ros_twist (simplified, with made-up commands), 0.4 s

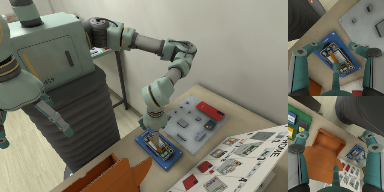R 312 -120 299, 0 0 -100, 0 100 0, 142, tips 0 -82 147, 71 41 147, -71 41 147. L 398 199 45, -11 9 -99, 14 99 7, 74, tips 0 45 146, 39 -23 147, -39 -23 147. Base. Camera 684 -86 608, -57 48 -66, 67 75 -4

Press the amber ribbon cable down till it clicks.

right_twist: {linear: {x: 0.000, y: 0.000, z: 0.000}, angular: {x: 0.00, y: 0.00, z: 0.00}}
right_gripper: {position: 0.142}
right_thumb: {thumb_x: 0.000, thumb_y: 0.000, thumb_z: 0.000}
right_index: {index_x: 0.000, index_y: 0.000, index_z: 0.000}
right_middle: {middle_x: 0.000, middle_y: 0.000, middle_z: 0.000}
left_twist: {linear: {x: -0.005, y: 0.003, z: -0.044}, angular: {x: 0.00, y: 0.00, z: 0.00}}
left_gripper: {position: 0.074}
left_thumb: {thumb_x: 0.000, thumb_y: 0.000, thumb_z: 0.000}
left_index: {index_x: 0.000, index_y: 0.000, index_z: 0.000}
left_middle: {middle_x: 0.000, middle_y: 0.000, middle_z: 0.000}
cmd_vel: {linear: {x: 0.000, y: 0.000}, angular: {z: 0.000}}
